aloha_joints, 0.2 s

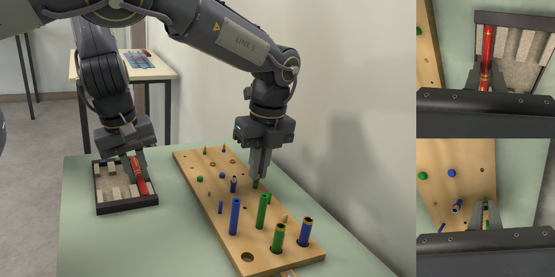R joints 3 73 10 44 -32 67 -76, 663 -181 39, 0 0 -100, 100 -1 0, 9. L joints -24 68 17 97 105 -42 6, 435 -77 8, 23 1 -97, -97 0 -23, 18. Torso joints 542. Base. Camera 347 -657 374, 35 83 -43, 93 -36 6
[-0.414, 1.187, 0.296, 1.694, 1.838, -0.735, 0.111, 0.16, 0.050, 1.268, 0.174, 0.775, -0.564, 1.168, -1.319, 0.08, 0.542, 0.000, 0.000, 0.000]

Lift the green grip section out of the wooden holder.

[-0.415, 1.184, 0.299, 1.694, 1.842, -0.739, 0.108, 0.16, 0.049, 1.263, 0.175, 0.776, -0.563, 1.171, -1.320, 0.00, 0.542, 0.000, 0.000, 0.000]
